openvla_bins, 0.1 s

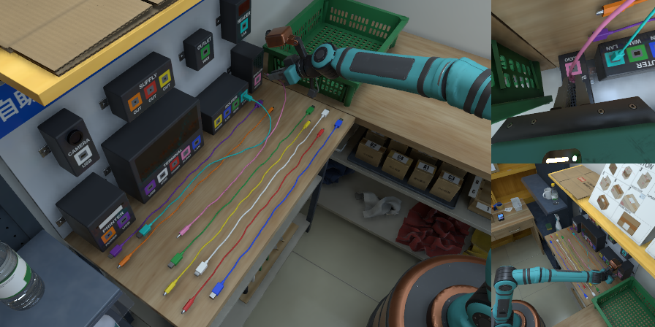R 92 -294 1290, -67 2 74, -56 64 -52, 11. Camera 906, 0 -63 -78

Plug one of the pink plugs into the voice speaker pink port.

125 131 135 128 128 128 0
